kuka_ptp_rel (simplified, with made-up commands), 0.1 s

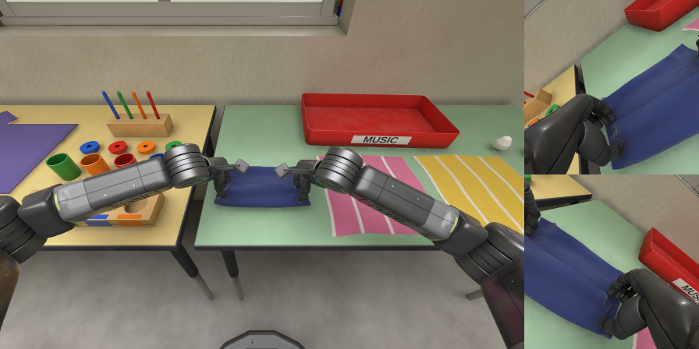R joints 62 36 -61 112 35 -83 62, 525 -108 27, 1 8 -100, 100 4 1, 40, tips 15 20 125, 21 74 126, 4 74 126, -13 75 122, -27 77 110. L joints 75 39 -77 109 40 -75 71, 536 110 25, 0 -9 -100, -100 3 -1, 40, tips 15 -20 124, 21 -75 125, 4 -74 125, -12 -75 121, -28 -77 110. Torso joints 205. Base. Head 0 40. Camera 142 0 510, 67 0 -74, 0 -100 0

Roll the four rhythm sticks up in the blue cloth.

R: PTP_REL {A1 0.00, A2 -0.08, A3 -0.04, A4 -0.12, A5 -0.05, A6 0.06, A7 -0.01}
R: GRIP(39.8)
L: PTP_REL {A1 -0.02, A2 -0.02, A3 -0.02, A4 0.03, A5 -0.04, A6 -0.02, A7 0.05}
L: GRIP(39.7)
